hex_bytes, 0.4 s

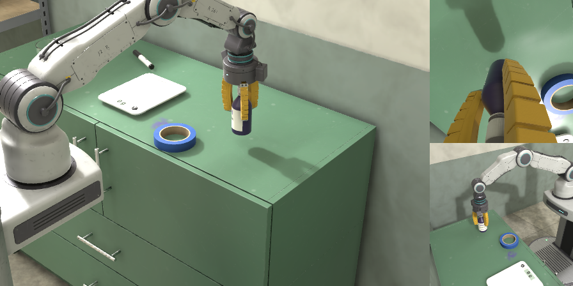R 74 883 1619, 5 100 4, -79 6 -61, 49. Camera 985, 0 52 86, 100 0 0

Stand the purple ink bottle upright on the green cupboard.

9138169E17F68118708DF
